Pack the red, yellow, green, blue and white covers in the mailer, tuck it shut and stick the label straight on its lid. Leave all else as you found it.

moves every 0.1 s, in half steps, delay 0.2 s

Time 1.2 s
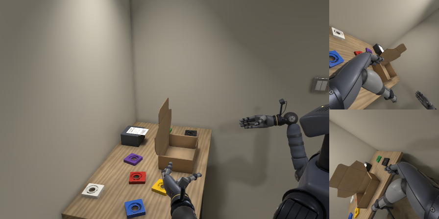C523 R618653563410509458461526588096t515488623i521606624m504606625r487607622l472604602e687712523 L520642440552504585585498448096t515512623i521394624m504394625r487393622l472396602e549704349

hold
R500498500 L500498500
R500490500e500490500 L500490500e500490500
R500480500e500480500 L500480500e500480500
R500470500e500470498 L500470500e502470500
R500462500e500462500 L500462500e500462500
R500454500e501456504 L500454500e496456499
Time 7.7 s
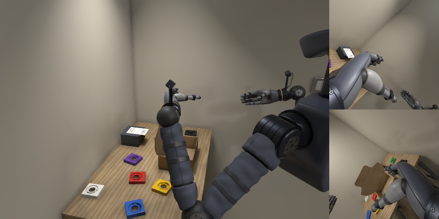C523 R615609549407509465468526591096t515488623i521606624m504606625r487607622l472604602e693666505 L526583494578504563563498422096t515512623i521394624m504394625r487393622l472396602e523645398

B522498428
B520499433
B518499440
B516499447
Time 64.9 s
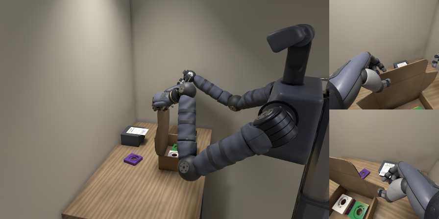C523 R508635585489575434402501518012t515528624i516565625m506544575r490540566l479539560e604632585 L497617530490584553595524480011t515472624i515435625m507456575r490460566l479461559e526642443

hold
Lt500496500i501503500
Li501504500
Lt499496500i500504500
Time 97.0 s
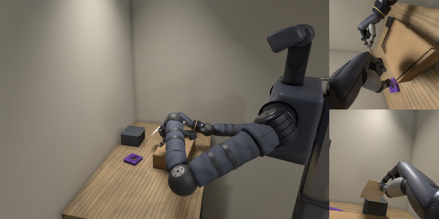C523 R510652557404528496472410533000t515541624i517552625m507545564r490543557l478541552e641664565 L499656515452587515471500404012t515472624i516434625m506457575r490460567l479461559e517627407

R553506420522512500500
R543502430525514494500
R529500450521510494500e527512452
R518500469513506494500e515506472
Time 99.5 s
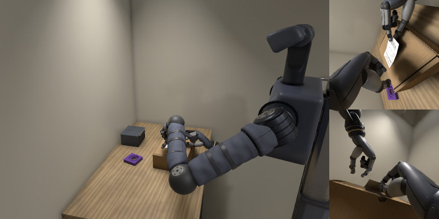C523 R527667536404528510475406522000t515541624i517552625m507545564r490543557l478541552e654669552 L502662522452587515471500404012t515472624i516434625m506457575r490460567l479461559e517631415

L520516571
L522520569
L518522558
L510524532
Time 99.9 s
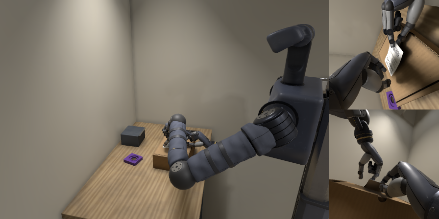C523 R527667536404528510475406523000t515541624i517552625m507545564r490543557l478541552e655669552 L505666534452587514471500404012t515472624i516434625m506457575r490460567l479461559e518635428

L504526511500500500500
R498496500 L500518500
R496494499t501504499i501495498
R498494502t500501500i500498500
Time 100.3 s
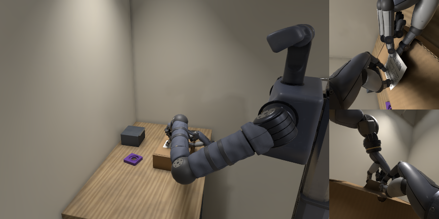C523 R527667536404528510475406522000t515541624i517552625m507545564r490543557l478541552e654668552 L507670540452587514471500404012t514473624i515434625m506457575r490460567l479461559e520637432

R498496502t500499500i500501500
Rt500498500i500502500 Li499499500
Rt500497500i499504500
R500500500t500496500i499505500
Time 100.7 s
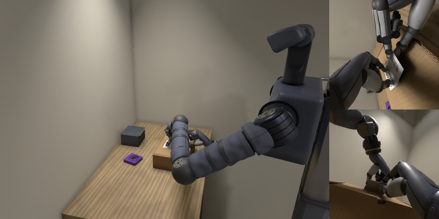C523 R527665536404528510475406522000t515540624i516553626m507545564r490543557l478541552e654669552 L507670540452586515471500404012t514473624i515434625m506457575r490460567l479461559e520637432

Rt500493500i499506500m500500502r500500503l500500502 Lt502500501i500499501
Rt501493500m500497505r500500504l500499503
Rt501494500m500498505r500499503l500499503 L498508498
R502500500t502496501i500502500m500500503r500497504l501497504 Lt503501500i500498500
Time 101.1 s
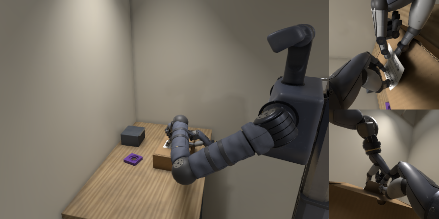C523 R527665536404528510475406522003t514534624i516558625m507545566r490542558l478541553e654669552 L507670540452586515471500404012t514472625i515434625m506457575r490460567l479461559e520637432

R507500497m500500502r500498505l501498503 L498510498
R511500496m500500502l501499503
R515500495m499500502
R518500493t502503499m499500502r500500501l500500501 L498510498
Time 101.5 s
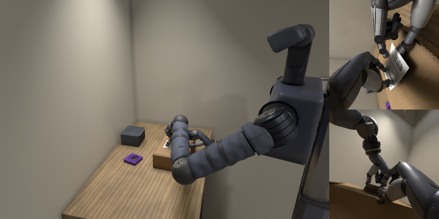C523 R528665536404528510475406522010t514527625i516561625m507543571r490540564l479538557e655668552 L507670540452586515471500404012t514473624i515434625m506457575r490460567l479461559e520637432

R518498493t502504499m500500502r500500501l500501501 Lt503501500
R517498495t502505499m500500502
R519500495t501505499m500501502
R528498493t501506499m500501501
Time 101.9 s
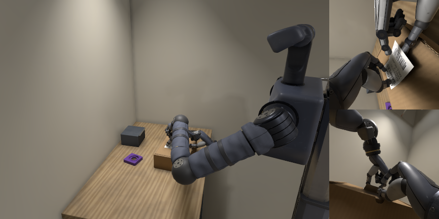C523 R531665535404528510475406522009t515528625i516561625m506543573r490540566l478539559e658668551 L508670540452586515471500404012t515472624i515433625m506457575r490460567l479461559e520637432

R541496489t500504499e533490506 Lt502502501
R548492492t499501500e541484509 L496502497
R555486502t498496500i499503500e550478515 L498490498t502503501
R552470528t499488500i499512500e554470528 L514482492
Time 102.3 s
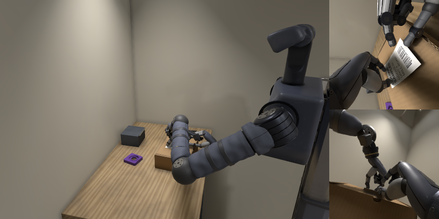C523 R538665533404528510475406522004t516533624i516561625m506544574r490540566l478539559e665666553 L507670540452586514471500404012t515472624i515433625m506457575r490460567l479461559e520636432

R547454553t499480500i499520500e551460546 L537480486t499501500i500501500
R542444571t500476500i500524500e547450557 L545494486t498499500
R539442578t500480500i500519500e542446558 L538510491
R533446575e537444555 L521520494
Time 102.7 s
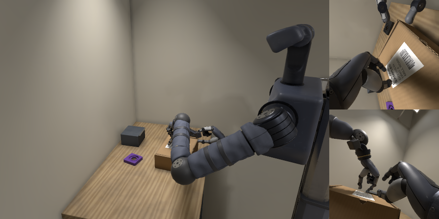C523 R549657541404528510475406522028t515518624i515577626m506544574r490540566l478539559e676657562 L512667538452587514471500404014t517474625i515433625m506457575r490460567l479461559e520637431

R527452566e531442552 L507524497
R519462550e522452538 L500518498
R514474533e514468525
R507488518e508484514 L500500500
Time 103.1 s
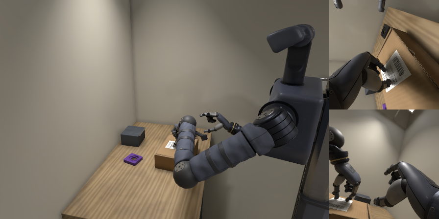C523 R556646556404528509475406522051t515502624i515591626m506544574r490540566l478539559e683645573 L516670537452587515471500404013t514473625i515434625m506457575r490460567l479461559e522639430

L500488500
L515480495
R500500500 L537478488
L545494486
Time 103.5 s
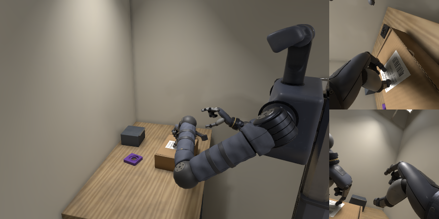C523 R557644559404528510475406523051t515502624i515591626m506544574r490540566l478539559e684643575 L516669537452587514472500404013t515473625i515434625m506457575r490460567l479461559e521639430

L539510489
L521520494
L507524497e503504494
L500518500
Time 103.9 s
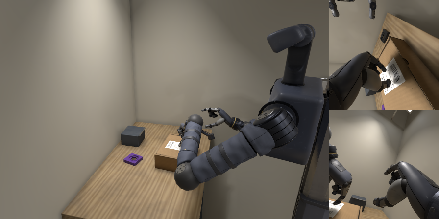C523 R557643559404528510475406522051t515502624i515591626m506544574r490540566l478539559e684643575 L525669535452587514471500404013t515473625i515434625m506457575r490460567l479461559e523641429

hold
L498494498
L501478496t501502500i500497500
L508452479t501511500i500489500
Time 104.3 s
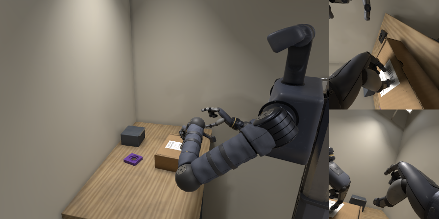C523 R557643559404528510475406522051t515502624i515591626m506544574r490540566l478539559e684643575 L526671535452587514471500404012t514473625i515434625m506457575r490460567l479461559e523641429

L522432457t500518500i500481500
L531424439t500522500i500478500
L533422429
L531426428
